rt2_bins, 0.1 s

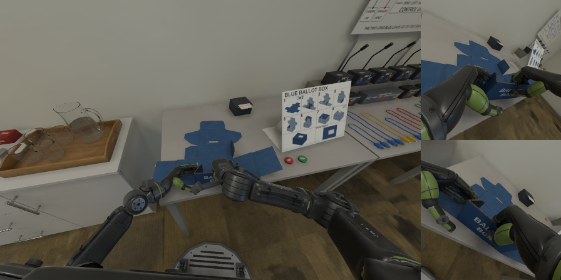R 385 -3 59, 11 4 -99, 96 24 12, 0, tips 15 41 123, 21 53 126, 2 52 123, -13 49 122, -28 50 110. L 377 77 58, 9 -93 -35, -100 -9 -1, 81, tips 15 1 124, 21 -95 125, 4 -95 125, -12 -95 122, -28 -96 107. Base. Head 3 46. Camera 99 6 573, 69 4 -72, 6 -100 0

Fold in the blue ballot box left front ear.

0 128 128 128 128 128 128 255 128 128 128 128 128 128 128 128 128 128 128 128 128 128 128 123 123 128 128 128 128 41 128 128 128 128 128 128 128 128 128 128 128 128 128 128 128 128 128 128 128 128
